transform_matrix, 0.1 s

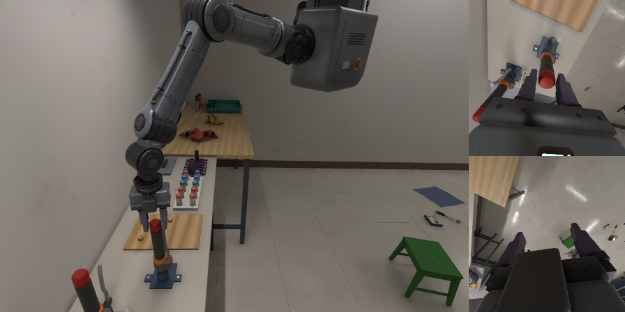R 448 -431 1351, 0 0 -100, 0 -100 0, 94. L 6 781 1009, 0 -1 -100, -51 -86 1, 39. Base. Camera -512 975 1487, 65 -61 -45, -67 -74 3
right matrix: 1.000 0.000 0.000 0.448 0.000 -1.000 0.000 -0.431 0.000 0.000 -1.000 1.351; gripper: 0.094
left matrix: 0.861 -0.509 -0.003 0.006 -0.509 -0.861 -0.008 0.781 0.001 0.008 -1.000 1.009; gripper: 0.039
base: 0.000 0.000 0.000

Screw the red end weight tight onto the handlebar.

left matrix: 0.953 -0.303 -0.001 0.006 -0.303 -0.953 -0.008 0.781 0.001 0.008 -1.000 1.010
